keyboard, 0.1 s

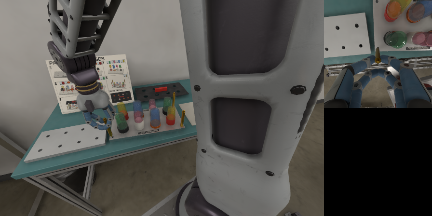R -226 339 318, 0 100 0, 98 0 21, 7, tips 18 -11 145, 18 12 146, -18 4 146, -18 -5 145. Base. Camera 467, 0 64 77, 100 0 0

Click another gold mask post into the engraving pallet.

> d1 f3 x7
